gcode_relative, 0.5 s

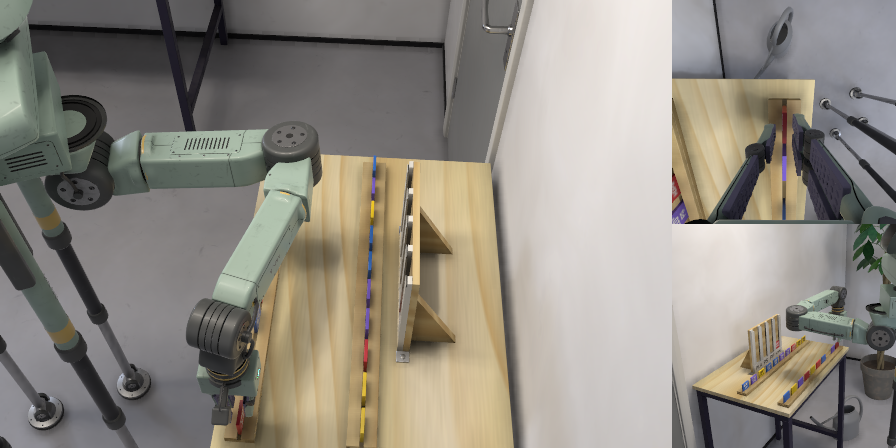R 375 -420 72, 0 0 -100, -92 39 0, 20. Base. Camera 368 -939 1156, 20 59 -78, 95 -32 0

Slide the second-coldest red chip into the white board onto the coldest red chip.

G91 G1 X0.4 Y0.1 Z-17.4 A0.0 B0.0 C0.0 S0.0
